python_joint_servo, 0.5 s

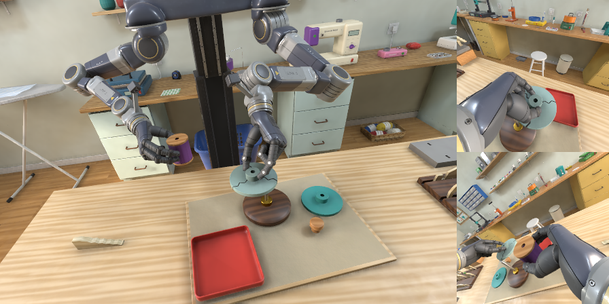R joints 98 71 -120 123 -3 -7 139, 443 -176 211, 37 86 -34, 92 -40 0, 46, tips 15 16 124, 24 77 125, 7 77 126, -10 43 56, -22 41 51. L joints 23 60 -78 99 16 -78 113, 567 -10 191, 33 -53 -78, -85 -52 0, 17, tips 15 -25 124, 15 -69 125, 6 -45 63, -10 -42 56, -22 -42 51. Torso joints 593. Base. Camera 979 -119 542, -82 11 -57, 20 97 -11
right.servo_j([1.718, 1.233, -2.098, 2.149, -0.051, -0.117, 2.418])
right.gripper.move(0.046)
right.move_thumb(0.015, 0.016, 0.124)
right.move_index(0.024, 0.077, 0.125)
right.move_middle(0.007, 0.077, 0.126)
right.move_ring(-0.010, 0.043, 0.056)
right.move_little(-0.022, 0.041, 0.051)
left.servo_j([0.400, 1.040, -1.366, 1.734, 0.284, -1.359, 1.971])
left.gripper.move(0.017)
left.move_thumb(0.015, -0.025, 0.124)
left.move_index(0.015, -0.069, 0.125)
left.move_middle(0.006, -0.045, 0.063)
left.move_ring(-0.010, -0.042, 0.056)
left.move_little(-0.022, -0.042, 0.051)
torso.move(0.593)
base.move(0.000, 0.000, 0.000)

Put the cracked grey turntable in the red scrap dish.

right.servo_j([1.720, 1.232, -2.099, 2.149, -0.052, -0.115, 2.418])
right.gripper.move(0.031)
right.move_thumb(0.019, 0.060, 0.108)
right.move_index(0.021, 0.053, 0.120)
right.move_middle(0.005, 0.056, 0.118)
right.move_ring(-0.011, 0.043, 0.055)
right.move_little(-0.021, 0.041, 0.051)
left.servo_j([0.113, 1.068, -1.328, 1.299, 0.247, -1.135, 2.017])
left.gripper.move(0.002)
left.move_thumb(0.016, -0.037, 0.121)
left.move_index(0.016, -0.058, 0.123)
left.move_ring(-0.010, -0.041, 0.057)
left.move_little(-0.021, -0.042, 0.051)
